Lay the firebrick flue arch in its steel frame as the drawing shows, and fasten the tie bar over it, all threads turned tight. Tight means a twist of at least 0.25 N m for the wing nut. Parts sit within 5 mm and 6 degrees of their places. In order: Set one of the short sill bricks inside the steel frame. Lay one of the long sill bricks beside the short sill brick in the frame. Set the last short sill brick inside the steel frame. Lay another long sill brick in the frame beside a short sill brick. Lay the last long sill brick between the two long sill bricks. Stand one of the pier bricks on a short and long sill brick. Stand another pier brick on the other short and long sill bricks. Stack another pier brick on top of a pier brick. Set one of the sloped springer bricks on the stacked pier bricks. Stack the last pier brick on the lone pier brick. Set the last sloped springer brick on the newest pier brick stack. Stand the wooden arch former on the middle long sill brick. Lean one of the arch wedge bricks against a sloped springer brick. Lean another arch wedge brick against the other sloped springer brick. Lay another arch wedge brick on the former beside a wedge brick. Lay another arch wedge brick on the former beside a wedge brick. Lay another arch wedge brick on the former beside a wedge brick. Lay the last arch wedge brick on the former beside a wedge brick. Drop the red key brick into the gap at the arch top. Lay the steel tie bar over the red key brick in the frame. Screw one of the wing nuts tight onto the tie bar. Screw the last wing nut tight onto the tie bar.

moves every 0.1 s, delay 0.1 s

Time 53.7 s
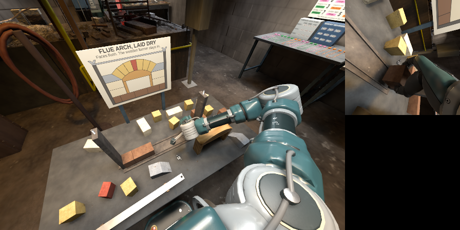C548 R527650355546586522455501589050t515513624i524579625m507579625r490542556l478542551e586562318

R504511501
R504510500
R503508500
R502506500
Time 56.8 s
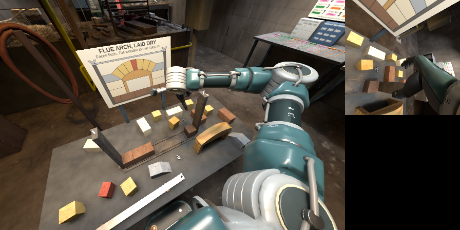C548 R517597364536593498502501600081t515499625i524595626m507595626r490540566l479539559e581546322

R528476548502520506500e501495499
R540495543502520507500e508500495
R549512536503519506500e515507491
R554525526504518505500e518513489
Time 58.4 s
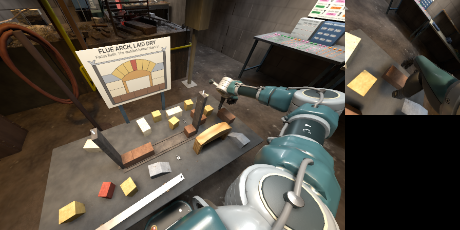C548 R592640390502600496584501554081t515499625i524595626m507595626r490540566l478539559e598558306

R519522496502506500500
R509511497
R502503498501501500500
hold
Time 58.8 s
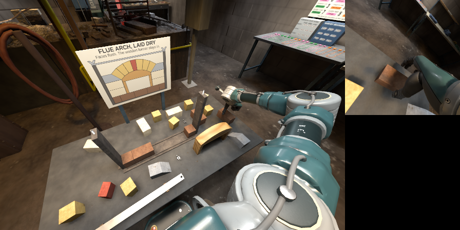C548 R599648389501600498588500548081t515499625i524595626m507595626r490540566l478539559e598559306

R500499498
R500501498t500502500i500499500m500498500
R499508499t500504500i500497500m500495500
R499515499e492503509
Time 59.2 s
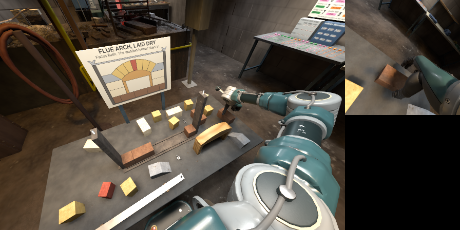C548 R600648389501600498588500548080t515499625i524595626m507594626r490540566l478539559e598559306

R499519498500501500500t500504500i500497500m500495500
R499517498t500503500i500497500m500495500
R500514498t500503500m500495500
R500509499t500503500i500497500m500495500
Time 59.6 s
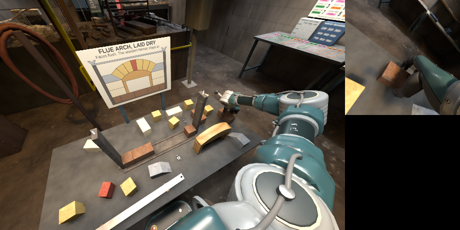C548 R600656389501600498588500547070t515504625i524591626m507588626r490540566l478539559e595561309

R499505499t500503500i500497500m500495500
R500503498t500503500m500495500
R500501498t500503500i500497500m500495500
Rt500504500i500497500m500499500
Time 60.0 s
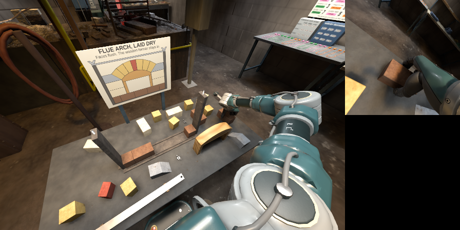C548 R600659389501600498588500547062t515507625i524588626m507582626r490540566l478539559e594562310

Ri500497500
Rt500504500i500497500
Rt500504500i500497500
Ri500496500
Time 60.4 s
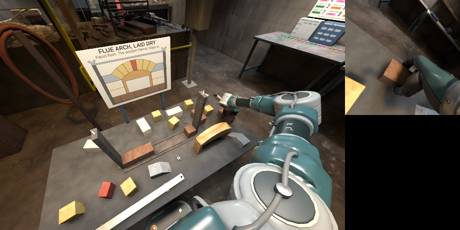C548 R600659389501600498588500547057t515511625i524584626m507582626r490540566l478539559e594562310

Rt500499500i500496500
Ri500496500
Rt500514498i500495499m499493498r500500499l500500499
Rt502530494i499487498m499485496r500500497l501500497
R499498498t503541488i498481496m499480494
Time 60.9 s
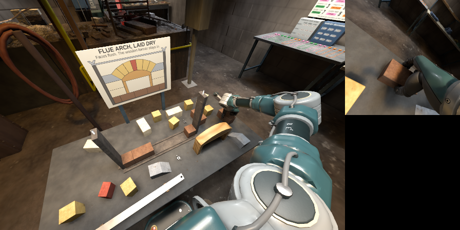C548 R600659389501600498588500547052t515513624i524580625m506580625r490540565l479539558e594562310

R499489498500498500500t503539489r500500497l501501497
R499478497500496500500t503540488i498478496m500478494r500500497l501501497
R497464495500494500500
R493453492500492500500r500500497l500500498
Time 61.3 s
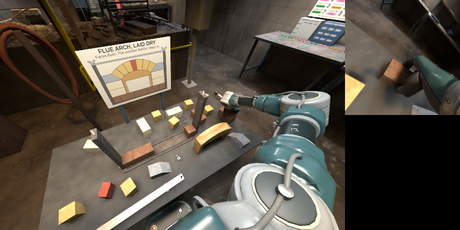C548 R599652388501600498585500552050t515514624i523580625m507580625r490540561l479540555e598559306

R489444488500489500500
R486440485500487500500r500501497l500500498
R483439482500485501500
R481440481500484501500
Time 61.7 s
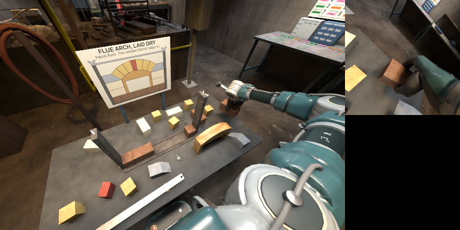C548 R594631384501600498576500564050t515514625i523580625m507580625r490541559l479540553e605555296

R479441480500483500500r500501498l500501499e513499472
R476442479500482500500e510502476
R474443479500481500500e508503479
R472444478500481500500m499479494r499501499l500501499e506503485
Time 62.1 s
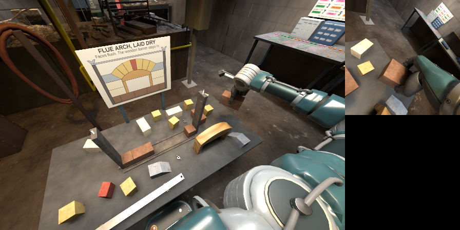C548 R585606376501600499558500582050t515514625i523579625m507580625r490542557l479541551e612554284

R470445478499481501500e503503492
R468446478499480501500
R464448479500479500500
R461450479500479500500
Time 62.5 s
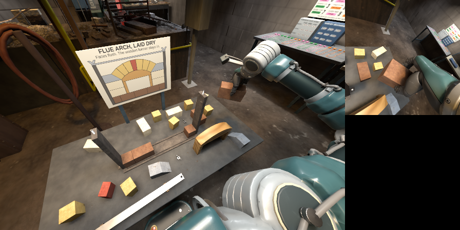C548 R573584367501600499532501595050t515514625i523579625m506580625r490542556l478542551e613555279

R457453481499479500500
R453457482499478501500
R447464482499478501500
R443471483500479500500
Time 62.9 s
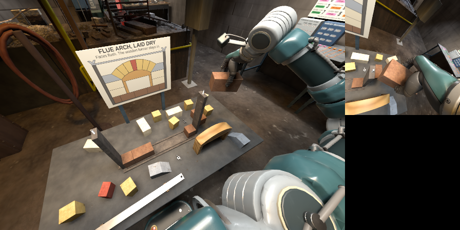C548 R552564359501600499498501600050t515514625i523579625m506580625r490542556l478542551e610553289

R440483484500479500500
R439496484499479501500
R443515485499481501500
R449530486500484501500
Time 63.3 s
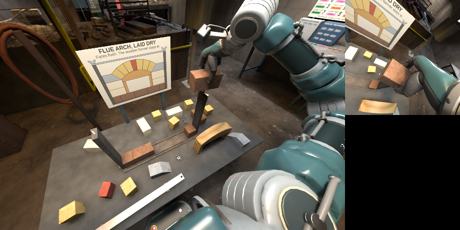C548 R530561354502600499471502596050t515514625i523579625m506580625r490542556l478542551e604550298

R459544487500487501500
R469553488500491500500
R478558489500495500500
R483560491e501506498
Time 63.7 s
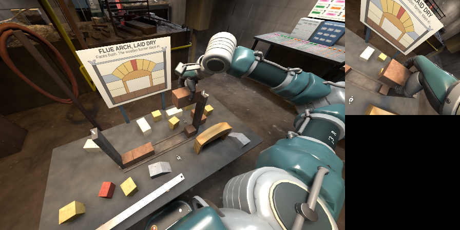C548 R513584348502600499455502589050t515514625i523579625m506580625r490542556l478542551e601552303

R487562493e501506499
R490562494e499507503
R493563494e498508505
R495563495
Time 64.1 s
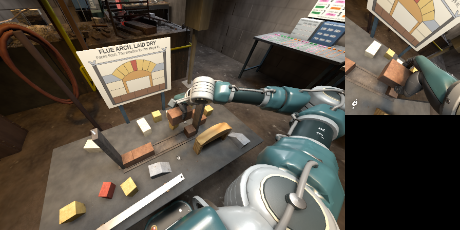C548 R509612346502600499455502589050t515514625i523579625m506580625r490542556l478542551e600555305

R496563496
R497562496
R499556497
R500548498
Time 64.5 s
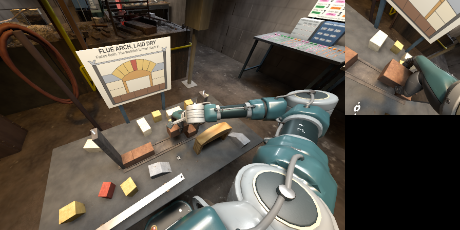C548 R507635345502600499455502589050t515514625i523579625m506580625r490542556l478542551e597559308

R500537498
R500525499
R500512499
hold
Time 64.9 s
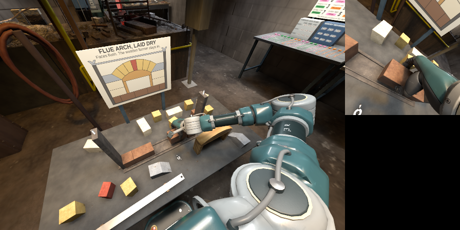C548 R508650345502600499455502589050t515514625i523579625m506580625r490542556l478542551e593565311

hold
hold
hold
R502504500
R504509501
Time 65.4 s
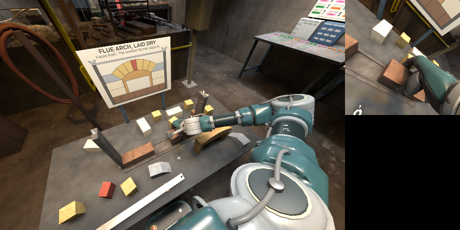C548 R508650345501600499455501589050t515514625i523579625m506580625r490542556l478542551e593565311

R504511501e499500501
R503509501e499500501
R503507501e499499501
R502506500e500501500
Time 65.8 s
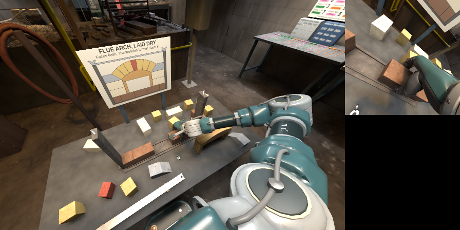C548 R510655346502600499455502589050t515514625i523579625m506580625r490542556l478542551e592566312

R501504499
R500503499
R500500500500500500500
hold
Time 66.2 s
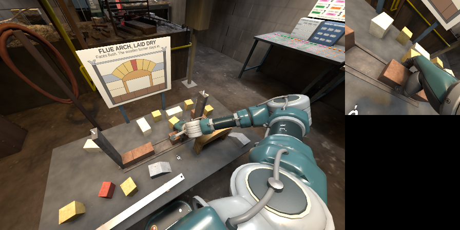C548 R510657346502600499455502589050t515514625i523579625m506579625r490542556l478542551e592566312

hold
R500500499t501522496i499490499m500489498
Rt499500500i500500501m500499500
R500499499t500499500i500501500m500501500
Rt500499500i500501500m500502500
Rt500499500i500502500m500502500
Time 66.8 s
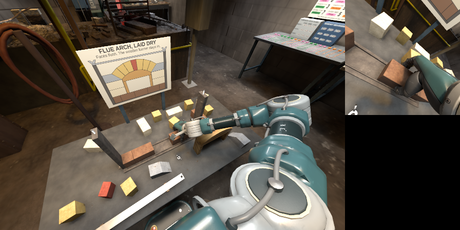C548 R510657346502600499455502589055t515511625i524581626m507581625r490542556l478542551e592566312

Rt500498500i500503500m500502500
Rt500492500i500508500m500507500r500500503l500499503
R500496499t500489500i500512500m500513500r500499504
R500487498t500489500i500512500m500513500r501497504l501498506
R500476498t500494500i500506500m500507500r500499505l500499504
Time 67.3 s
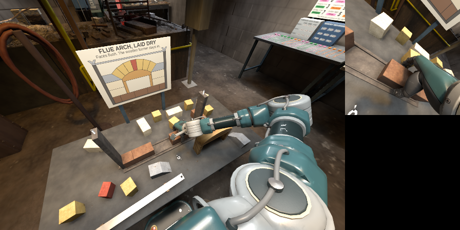C548 R510656346502600499455502589075t515502625i524592626m507592626r490542559l478541553e592566312

R500464498m500501500l500500503
R501454499r500500504l500500502
R504445498t500501500r500500502
R506439497499499500500r500500502l501500501
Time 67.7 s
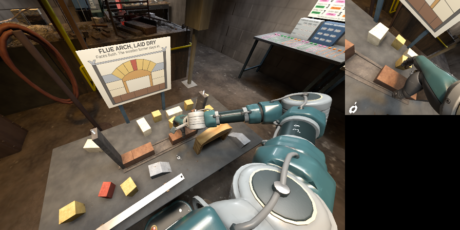C548 R511640346502600499455502589082t515498625i524596626m507595626r490540564l478540558e596561308

R509437497499494499500l501500501
R512437498498488499500r500500501
R515438500498484498500
R518439502497481498500l500499501
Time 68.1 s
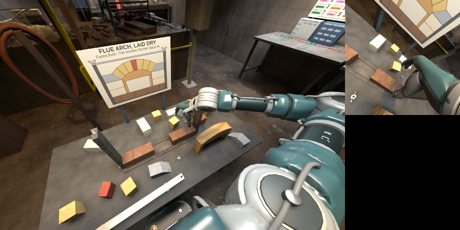C548 R516610346503600497442504581081t515499625i524596626m507595626r490540566l479540559e606554296

R520441507497479498500
R522443513497477497500
R524449522497474496500
R525458530497472496500
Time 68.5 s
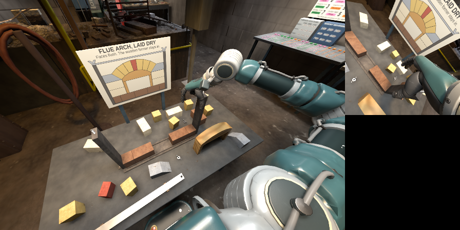C548 R526586352509599494418510557081t515499625i524596626m507595626r490540566l479539560e607552295

R526479539497471496500
R526502543498471496500e481496525
R523525541499472496500e481498524
R520540536500474495500e481501523
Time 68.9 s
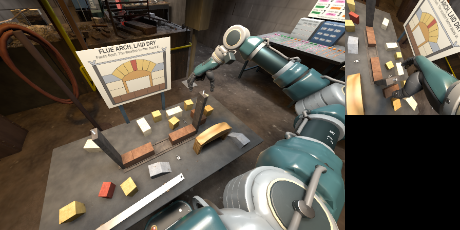C548 R536583367514599495404515523081t515499625i524596626m507595626r490540566l479539560e601552302

R516550530501476495500e480506521
R513554526501477496500e480508522
R512557522501478496500e478510522
R511558520502480496500
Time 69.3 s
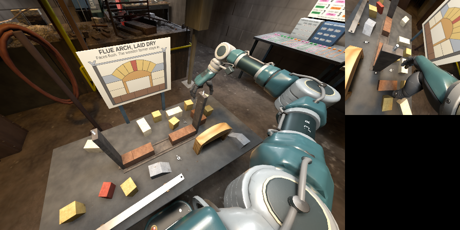C548 R543605380520598500403520487081t515499625i524596626m507595626r490540566l479539560e593553312

R509559516502481497500
R507559512502482497500
R505556509502485498500
R503550506502488498500
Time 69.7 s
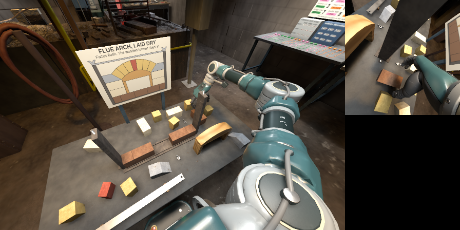C548 R547633387523597508411524460081t515499625i524596626m507595626r490540566l479539560e581562321

R501540502501491498500
R500529500501494499500e485511507
R500515499
R500503499501499500500
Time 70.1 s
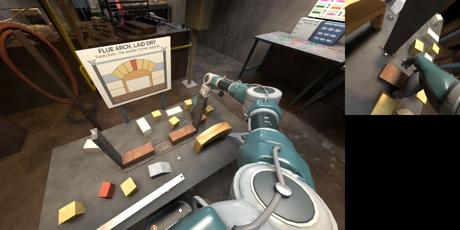C548 R548646388523597510416525452081t515499625i524596626m507595626r490540566l479539560e576567324

R500499498
hold
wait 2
R499498498
hold
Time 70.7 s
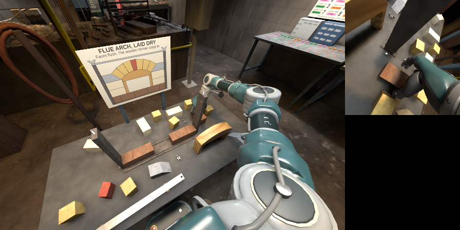C548 R548647388523597511416525452081t515499625i524596626m507595626r490540566l479539560e576567324

hold
hold
R500507499t500503500i500497500m500495500
R500516499
R499520498500501499500t500503500m500495500
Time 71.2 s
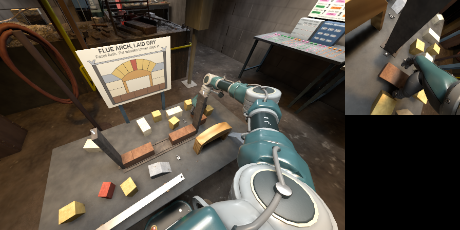C548 R548647388523597511416525452080t515500625i524595626m507594626r490540566l479539560e575567324

R499518498t500503500i500498500m500495500
R500513498t500503500m500495500
R500509498t500503500i500498500m500495500
R499506498t500503500i500498500m500495500
